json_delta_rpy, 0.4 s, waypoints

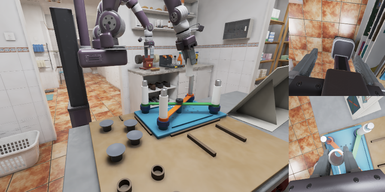R 410 -342 1129, 38 -5 -92, -9 -100 2, 33. L 438 180 1137, 0 0 -100, 0 -100 0, 94. Base. Camera -108 -884 1192, 40 86 -32, 90 -43 -2

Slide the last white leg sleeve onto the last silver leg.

{"right": {"position": {"x": 25.8, "y": 40.9, "z": 18.8}, "rotation": {"roll": 0.4, "pitch": -2.6, "yaw": 1.8}, "grip": 0.00}, "left": {"position": {"x": 0.2, "y": 0.2, "z": -0.1}, "rotation": {"roll": -0.1, "pitch": -0.1, "yaw": 0.0}}}
